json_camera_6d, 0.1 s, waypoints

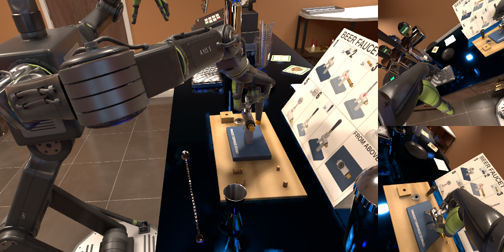R 159 -50 698, 12 85 51, 79 -40 47, 9, tips 16 28 107, 18 57 108, 6 45 64, -10 42 58, -22 41 52. L -140 -384 938, 8 85 52, -99 14 -8, 96, tips 15 12 123, 21 -106 124, 4 -106 125, -13 -107 122, -28 -104 102. Base. Camera 1406, -8 -85 -53
{"right": {"position": [0.159, -0.050, 0.698], "rotation": [-0.606, -0.348, 0.715, 0.786, -0.395, 0.475], "gripper": 0.009, "thumb": [0.016, 0.028, 0.107], "index": [0.018, 0.057, 0.108], "middle": [0.006, 0.045, 0.064], "ring": [-0.010, 0.042, 0.058], "little": [-0.022, 0.041, 0.052]}, "left": {"position": [-0.140, -0.384, 0.938], "rotation": [0.144, 0.509, -0.848, -0.987, 0.142, -0.082], "gripper": 0.096, "thumb": [0.015, 0.012, 0.123], "index": [0.021, -0.106, 0.124], "middle": [0.004, -0.106, 0.125], "ring": [-0.013, -0.107, 0.122], "little": [-0.028, -0.104, 0.102]}, "base": [0.000, 0.000, 0.000]}

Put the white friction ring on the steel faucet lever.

{"right": {"position": [0.159, -0.048, 0.699], "rotation": [-0.607, -0.347, 0.715, 0.786, -0.395, 0.475], "gripper": 0.005, "thumb": [0.017, 0.028, 0.106], "index": [0.020, 0.053, 0.106], "middle": [0.006, 0.045, 0.065], "ring": [-0.010, 0.042, 0.058], "little": [-0.021, 0.040, 0.053]}, "left": {"position": [-0.139, -0.385, 0.938], "rotation": [0.144, 0.510, -0.848, -0.986, 0.142, -0.082], "gripper": 0.096, "thumb": [0.015, 0.012, 0.123], "index": [0.021, -0.106, 0.124], "middle": [0.004, -0.106, 0.125], "ring": [-0.013, -0.107, 0.122], "little": [-0.028, -0.104, 0.102]}, "base": [0.000, 0.000, 0.000]}
